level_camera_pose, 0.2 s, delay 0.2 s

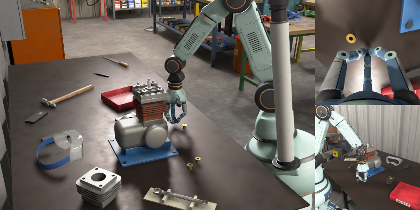R 71 686 1364, 0 100 0, -93 0 36, 7, tips 0 -12 145, 10 6 145, -10 6 145. Base. Camera 711, 0 41 91, 100 0 0
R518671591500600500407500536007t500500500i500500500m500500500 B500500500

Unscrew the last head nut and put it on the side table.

R518673591500600500407500536000t500513493i484490489m514491491
